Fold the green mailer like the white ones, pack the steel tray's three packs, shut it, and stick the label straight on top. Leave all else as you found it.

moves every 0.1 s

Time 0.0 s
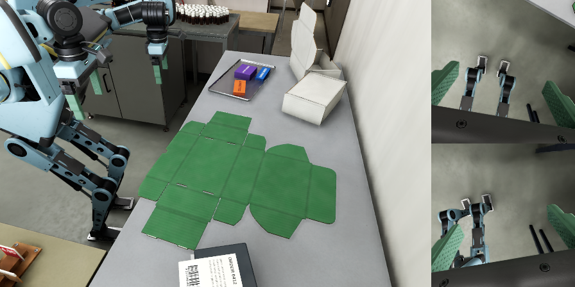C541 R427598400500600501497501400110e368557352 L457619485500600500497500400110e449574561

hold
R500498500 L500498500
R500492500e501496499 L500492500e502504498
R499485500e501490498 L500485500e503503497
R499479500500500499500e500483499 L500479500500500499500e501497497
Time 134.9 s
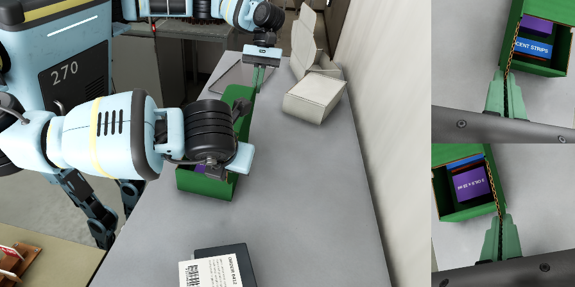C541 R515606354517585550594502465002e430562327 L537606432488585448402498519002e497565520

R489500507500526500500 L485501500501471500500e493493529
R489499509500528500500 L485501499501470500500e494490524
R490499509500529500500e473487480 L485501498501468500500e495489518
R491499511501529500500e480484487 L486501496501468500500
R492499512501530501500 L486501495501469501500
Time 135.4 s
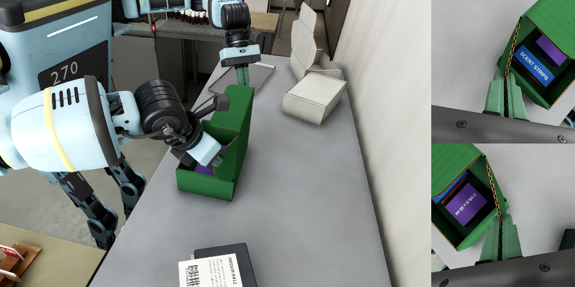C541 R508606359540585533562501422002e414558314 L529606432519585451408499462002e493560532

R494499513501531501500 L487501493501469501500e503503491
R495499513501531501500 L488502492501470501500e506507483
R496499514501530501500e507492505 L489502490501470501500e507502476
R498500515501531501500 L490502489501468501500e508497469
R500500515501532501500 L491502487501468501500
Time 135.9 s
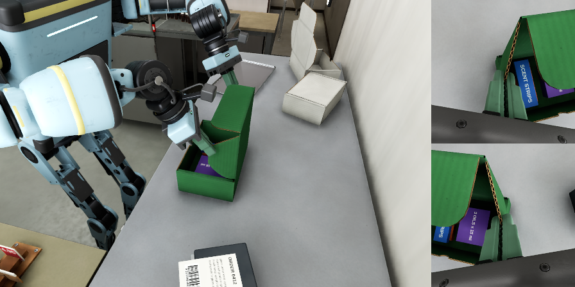C541 R506606366552586504508499400002e416552316 L523605427543586471444500417002e496560522

R501501515501532501500 L493502487501469500500
R500501514501530500500 L493503488500471499500
R499503511501524498500 L493504490499476497500e502499467
R496505508500518494500 L492506494497482494500e500496476
R492508506499512490500 L490509498496488489500e500500485
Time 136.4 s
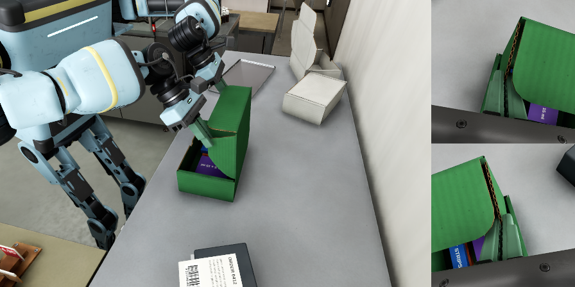C541 R505607373555581479465499406002e426551324 L518606421558581490485499401002e499559504

R489511505498508486500 L488512502495493486500e500506491
R487513504496504484500 L488514504495496483500
R487513503496502484500e497514496 L489514504495498483500
R488514501495500484500e496516496 L491515505495499483500
R489513501495498485500e497518498 L492515506496500484500
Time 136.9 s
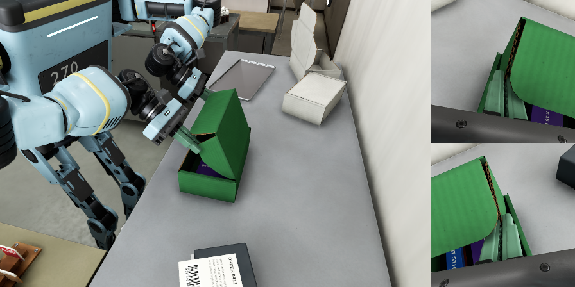C541 R498613375577557472463504407002e425558323 L512613422581557485486495401002e499564500

R490514500495498486500e497519498 L492515506497501484500
R491512500496498488500e498518499 L493513505497501487500
R495506500498499494500 L497508504498500493500
hold
hold
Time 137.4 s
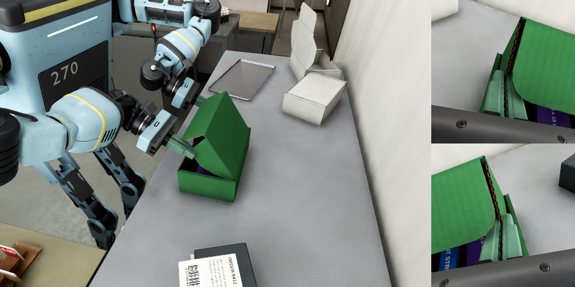C541 R495617375585544472467504406002e425565322 L509617424588543481482494402002e499568497

R500500499501501500524
hold
hold
L501501500500500501500
R500500500500500501500
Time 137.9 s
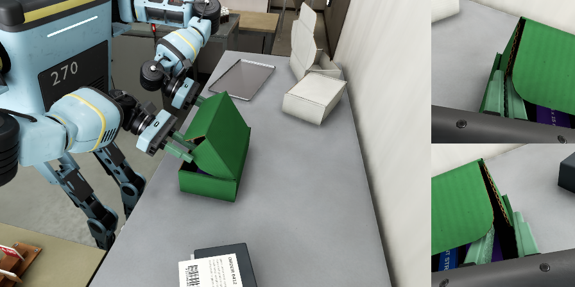C541 R495617375585544472466505406026e425565322 L509617424588543482482495402002e499568497

R494499500501498506500 L501501501
R486498501502496512505
R482496500502493518500
R482493498503490522509e480469487
R487492485503488525500e471464484
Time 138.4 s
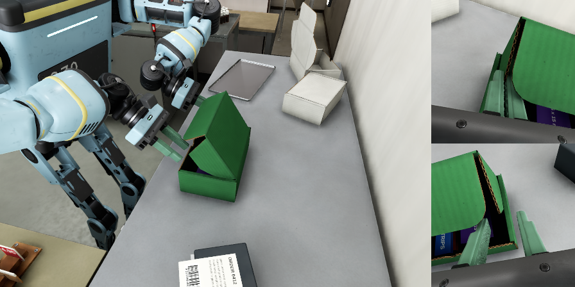C541 R487615373571568482477499403036e418556317 L509617424588543482482495402002e499568497

R493491469503487525506e464468483
R499487466503485522500
R501483473504481519506
R504478486503476515500
R507473499500470510500
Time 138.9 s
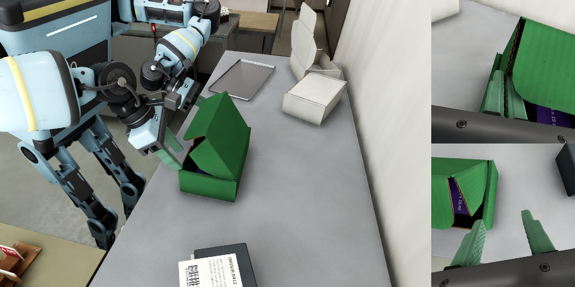C541 R488606360544590506513500401048e404543311 L509617424588543482482495402002e498568497

R508471507498465507506
R509471509496462505500
R510476509494463505506
R511483511492465505500e524494514
R512491518491468506503e531491521
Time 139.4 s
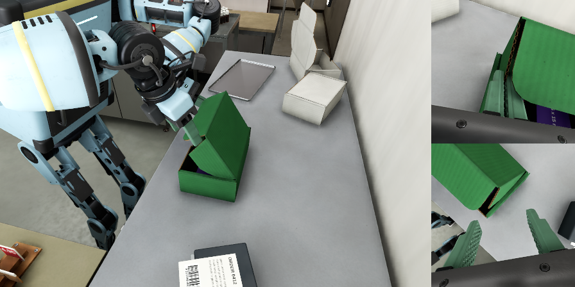C541 R493593365524595521572497431063e411539315 L509617424588543482482495402002e499568497

R514498530489472507500e541492530
R517504544487475508503e548492541
R518510556487477509500e552494552
R518509558488480508503e548496557
R516511550490484506500e539502553
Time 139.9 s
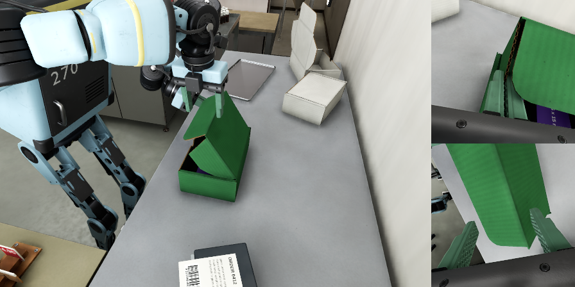C541 R501596392503600505595498470069e435536340 L509617424588543482482495402002e499568497

R512513533493489505500e526504541
R508515515497495503500e515507523
R506517503499499503500
R504516498
R502511499501500501500 L501501500500499501524
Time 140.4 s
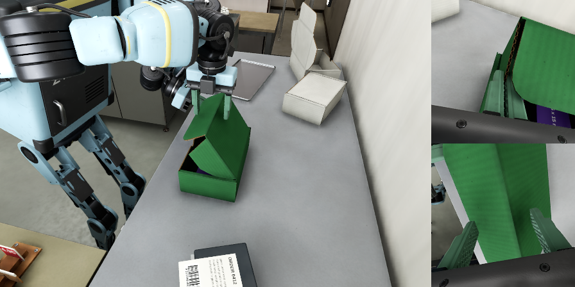C541 R505604398497600500597503477069e444540353 L509617424588543482483495402002e498568497

hold
R501501500
hold
hold
hold
L496499501501501503500
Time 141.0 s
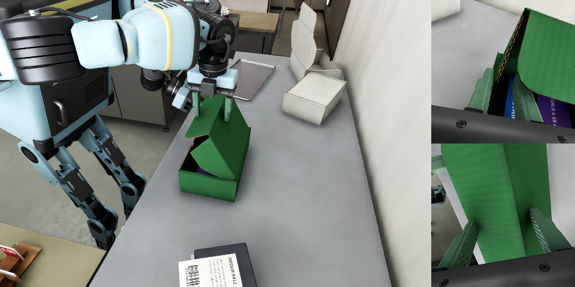C541 R505604398497600501597503477069e444541353 L509617424588544483483495402026e498568497

L487498503504503509500
R498503500500500500497 L482496506507505515505
R496508501500500499500 L483494509509507520500
R493514502499500496496 L491491516510509524506e501478536
R491520503498501493500 L506488528511513526500e497474557
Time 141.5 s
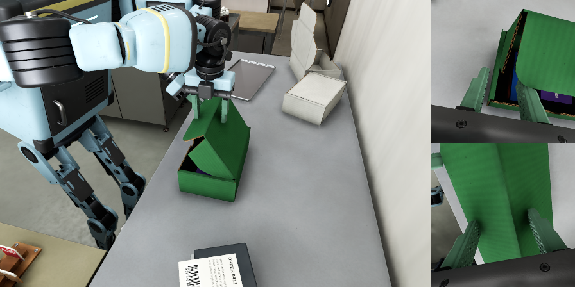C541 R504607398501600500597499477063e443541351 L502615428568571482473501404037e499562507

R490523503496501490496 L517484534510516524500e491476567
R491524502495500486500 L521484531507519517500e487484559
R496514501495499483493 L519490523506521510497e487491544
R496512500495500483496 L517496517506523506500e489496533
R497509500495500484497 L515497513505525503493e490497524
